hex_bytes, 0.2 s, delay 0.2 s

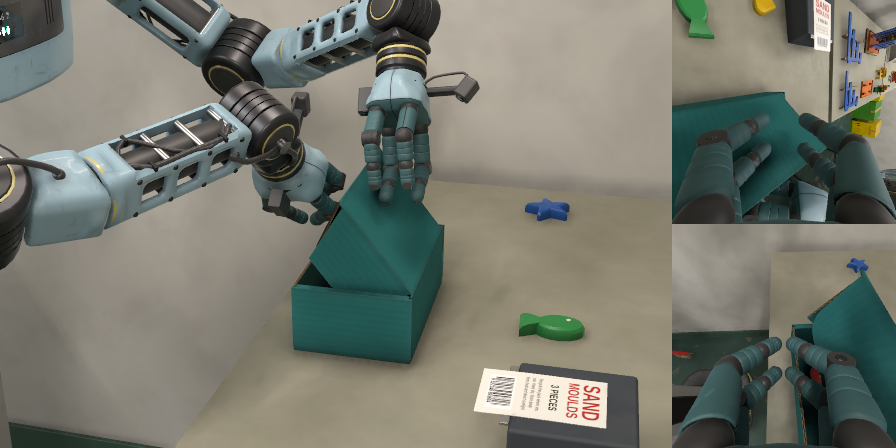R -34 442 1141, 23 67 71, 95 0 -30, 3, tips 19 -10 131, 19 10 131, -19 9 131, -19 -10 131. L 65 389 1056, -6 76 -65, -30 -63 -71, 29, tips 19 23 131, 19 -23 131, -19 -22 131, -19 23 131. Base. Camera 1346, 0 38 92, 100 1 0

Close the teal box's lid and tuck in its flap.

7B17C7842800800800F7B8008008008008008008008008008008008007867BD856800800800BB88008008008008008008007F47FC800800800800800800
